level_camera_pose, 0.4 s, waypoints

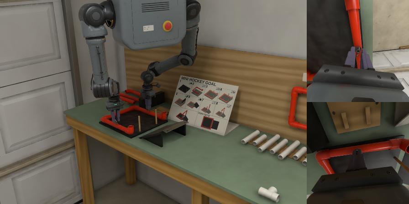R -65 804 2019, 0 100 0, 71 0 -71, 2. L -263 802 1828, 0 100 0, -90 0 -44, 19. Base. Camera 873, -1 36 93, 100 4 0
R484701755500600500571500429002 L434701707500600500410500456019 B500500500

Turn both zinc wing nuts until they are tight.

R483701755500600500541500409001 L434700707500600500400500494000
